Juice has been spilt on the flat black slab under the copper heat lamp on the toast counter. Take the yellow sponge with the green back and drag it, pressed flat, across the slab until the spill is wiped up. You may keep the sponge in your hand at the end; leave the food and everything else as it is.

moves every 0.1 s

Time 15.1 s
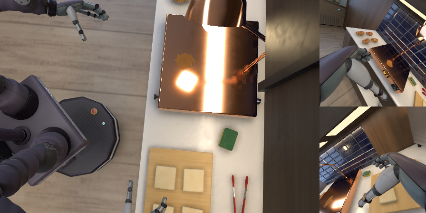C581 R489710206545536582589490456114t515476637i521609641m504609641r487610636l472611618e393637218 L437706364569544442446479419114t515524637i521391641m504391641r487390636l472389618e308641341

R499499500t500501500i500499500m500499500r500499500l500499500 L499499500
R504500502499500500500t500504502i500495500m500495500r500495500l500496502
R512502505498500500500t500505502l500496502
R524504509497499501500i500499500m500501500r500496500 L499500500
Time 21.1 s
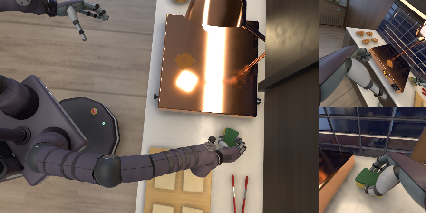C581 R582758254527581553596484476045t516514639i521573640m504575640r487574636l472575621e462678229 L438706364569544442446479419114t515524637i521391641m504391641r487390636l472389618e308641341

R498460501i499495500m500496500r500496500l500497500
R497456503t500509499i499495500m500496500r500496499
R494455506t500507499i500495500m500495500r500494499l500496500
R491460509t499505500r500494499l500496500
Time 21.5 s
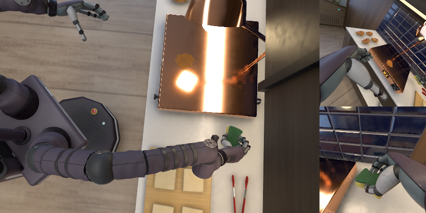C581 R581743255527581553596484476040t516516639i521570640m504572640r487570636l472571621e457672232 L438706364569544442446479419114t515524637i521391641m504391641r487390636l472389618e308641341

R490468511t499503500r500494500l500496500
R490476512i500498500
R493486509t499503499m500498500
Ri500499500r501497499
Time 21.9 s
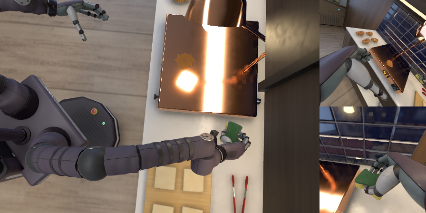C581 R579736259527581553596484476043t516512640i521570641m504571640r487568637l472568621e453666236 L437706364569544442446479419114t515524637i521391641m504391641r487390636l472389618e308641341

R498497501t499503500
hold
Rm500499500
Ri500499500
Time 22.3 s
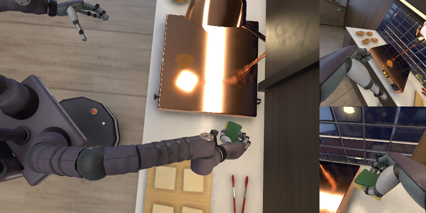C581 R579736259526581553596484476046t515510640i521570641m504570640r487567636l472568621e453666236 L438706364569544442446479419114t515524637i521391641m504391641r487390636l472389618e308641341

R497499501t500505500
R492499508500499500500
R486499517500498500500
R478499528500497500500
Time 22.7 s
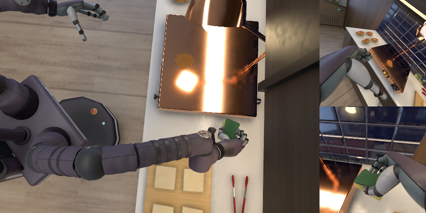C581 R576736263526581553596485477047t516509640i521571641m504571641r487567636l472568621e452665236 L438706364569544442446479419114t515524637i521391641m504391641r487390636l472389618e308641341

R473499535500496500500
R467499542500495500500
R464500546500493500500
R462500549500492500500
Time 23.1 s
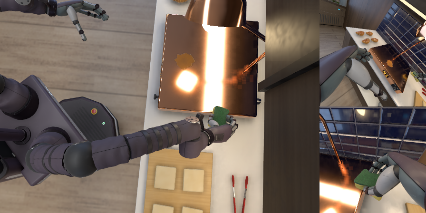C581 R565736278522581555597484483047t516509640i521571641m504571641r487567636l472568621e446659239 L437706364569544442446479419114t515524637i521391641m504391641r487390636l472389618e308641341

R461500550500492500500
R461500550500492500500
R461500550500492500500
R462499549499493500500
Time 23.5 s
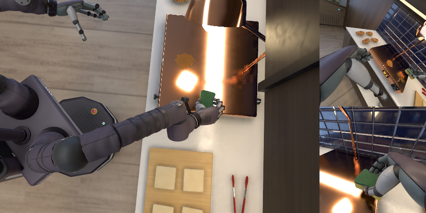C581 R552736296517581557598484493047t516509640i521571641m504571641r487567636l472568621e441654243 L437706364569544442446479419114t515524637i521391641m504391641r487390636l472389618e308641341

R463499548500493500500
R466500544500494500500
R470500537500495500500
R476500530500496500500
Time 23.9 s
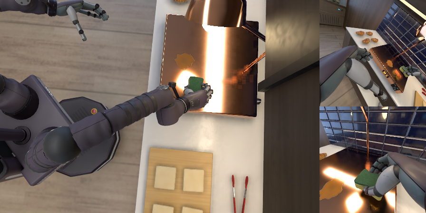C581 R541737312513581557599484499047t516509640i521571641m504571641r487567636l472568621e436651249 L437706364569544442446479419114t515524637i521391641m504391641r487390636l472389618e308641341

R482499523500497500500
R488500513
R494499506
hold
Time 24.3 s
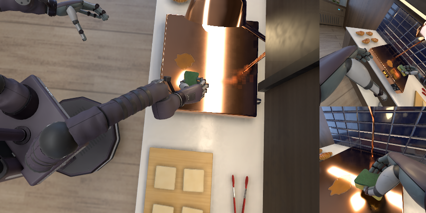C581 R537737317512581558599484501047t516509640i521571641m504571641r487567636l472568621e433650252 L437706364569544442446479419114t515524637i521391641m504391641r487390636l472389618e308641341

hold
hold
hold
hold
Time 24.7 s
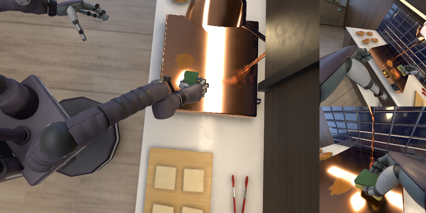C581 R537737317512581558599484501047t516509640i521571641m504571641r487567636l472568621e433650252 L437706364569544442446479419114t515524637i521391641m504391641r487390636l472389618e308641341

R500499499
hold
hold
hold
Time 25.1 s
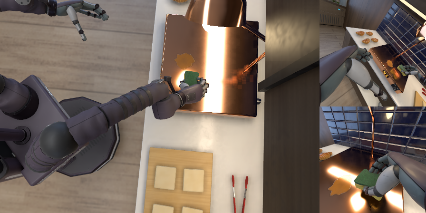C581 R537737317512581558599484501047t516509640i521571641m504571641r487567636l472568621e434651252 L437706364569544442446479419114t515524637i521391641m504391641r487390636l472389618e308641341

R501507503
R503516508
R504525514
R504527519
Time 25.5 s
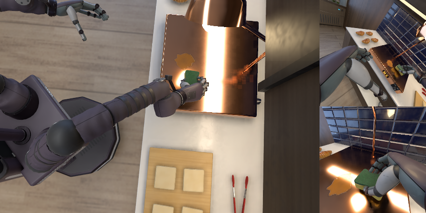C581 R539743320512581557599484502047t516509640i521571641m504571641r487567636l472568621e437653254 L437706364569544442446479419114t515524637i521391641m504391641r487390636l472389618e308641341

R502520526
R501510532
R498503538
R497502540
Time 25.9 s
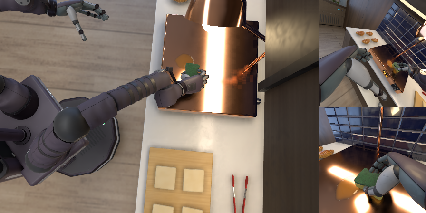C581 R540747331512581558599484501047t516509640i521571641m504571641r488567636l472568621e439658263 L437706364569544442446479419114t515524637i521391641m504391641r487390636l472389618e308641341

R496501540t499505499
R496501540
R496501540
R496501540
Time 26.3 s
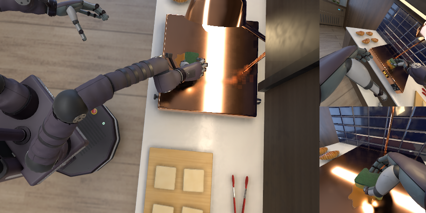C581 R539747343512581558599484501046t516509640i521571641m504571641r488567636l472568621e435662277 L437706364569544442446479419114t515524637i521391641m504391641r487390636l472389618e308641341

R496501540
R494500539
R486500534
R477500526
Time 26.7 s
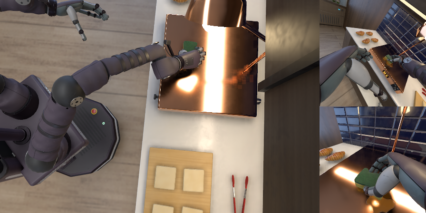C581 R538747357512581558599484501046t516510640i521571641m504571641r488567636l472568621e431668290 L437706364569544442446479419114t515524637i521391641m504391641r487390636l472389618e308641341

R469501512
R466501499
R472501483
R481500471
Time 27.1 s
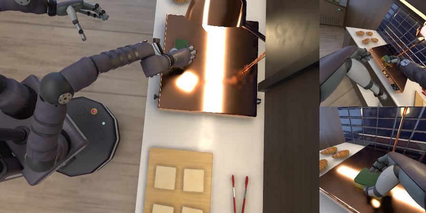C581 R527747357513581558599484501046t516510640i521571641m504571641r488567636l472568621e423664291 L437706365569544442446479419114t515524637i521391641m504391641r487390636l472389618e308641341

R491501463
R496501460
R500501458
R501500458
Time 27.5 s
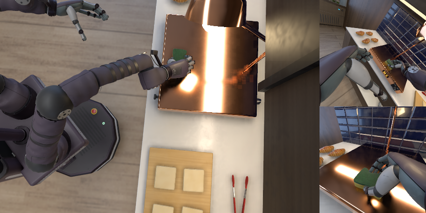C581 R525747345513581558599484501046t516510640i521571641m504571641r488567636l472568621e426657279 L437706364569544442446479419114t515524637i521391641m504391641r487390636l472389618e308641341

R501500457
R501500457
R501499458
R501497459
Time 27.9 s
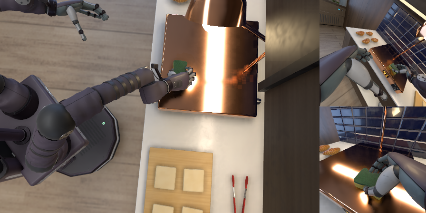C581 R526747331512581558599484501046t516510640i521571641m504571641r488567636l472568621e430652265 L437706364569544442446479419114t515524637i521391641m504391641r487390636l472389618e308641341

R501488463
R502478466
R502466469
R502460468
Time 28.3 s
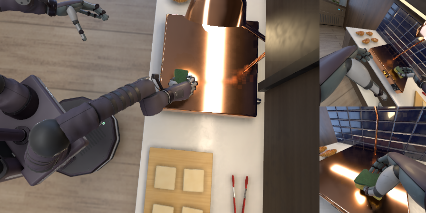C581 R526739319512581558599484501046t516510640i521571641m504571641r488567636l472568621e428648254 L437706364569544442446479419114t515524637i521391641m504391641r487390636l472389618e308641341

R503457469
R503460471
R502467476
R501475482
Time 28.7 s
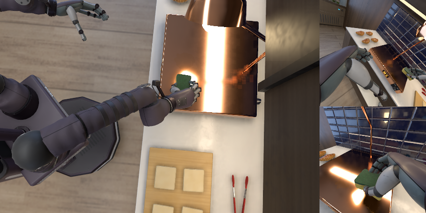C581 R527726309512581558599484501046t516510640i521571641m504571641r488567636l472568621e422643246 L437706364569544442446479419114t515524637i521391641m504391641r487390636l472389618e308641341

R500484489
hold
hold
hold
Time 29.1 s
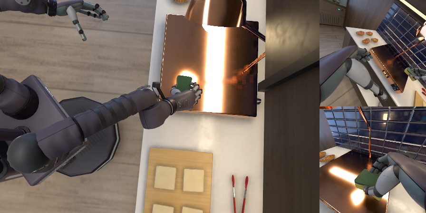C581 R527723307512581558599484501046t516510640i521571641m504571641r488567636l472568621e420642244 L437706364569544442446479419114t515524637i521391641m504391641r487390636l472389618e308641341

hold
hold
hold
hold
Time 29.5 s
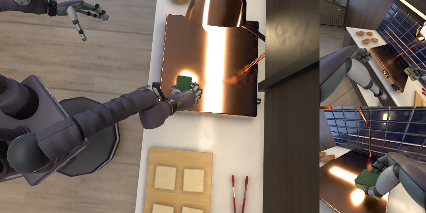C581 R527723307512581558599484501046t516510640i521571641m504571641r488567636l472568621e420642244 L437706364569544442446479419114t515524637i521391641m504391641r487390636l472389618e308641341

hold
hold
hold
hold
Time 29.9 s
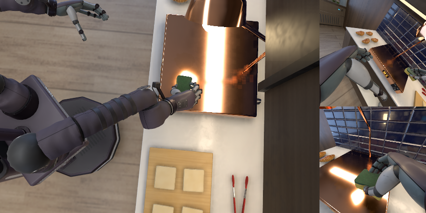C581 R527723307512581558599484501046t516510640i521571641m504571641r488567636l472568621e420642244 L437706364569544442446479419114t515524637i521391641m504391641r487390636l472389618e308641341

hold
hold
hold
hold
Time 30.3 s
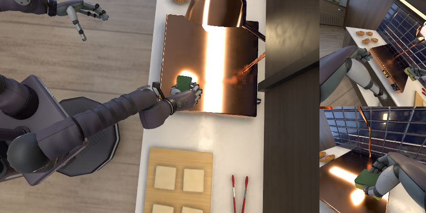C581 R527723307512581558599484501046t516510640i521571641m504571641r488567636l472568621e420642244 L437706364569544442446479419114t515524637i521391641m504391641r487390636l472389618e308641341

done
